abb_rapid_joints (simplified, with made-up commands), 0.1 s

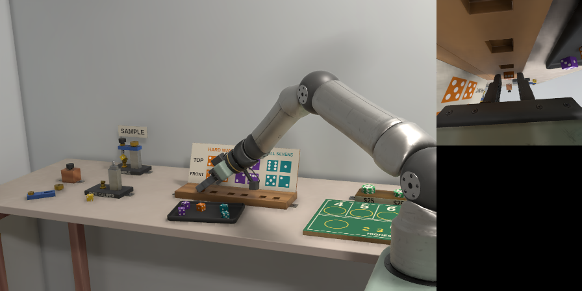R joints 43 68 2 59 76 32 77, 722 -452 838, 80 0 -60, 0 100 0, 28. Torso joints 499. Base. Camera -42 1052 1374, 41 -88 -24, -91 -41 -5
MoveAbsJ [42.6,67.7,1.5,59.2,75.7,32.4,77.2], v10, fine, tool0;
g_MoveTo 28.4;
Set_torso [498.6];
Set_base [0.0,0.0,0.0];

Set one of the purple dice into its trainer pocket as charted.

MoveAbsJ [42.5,66.9,1.3,59.7,75.4,32.5,77.8], v40, fine, tool0;
Set_base [-0.1,0.0,0.0];
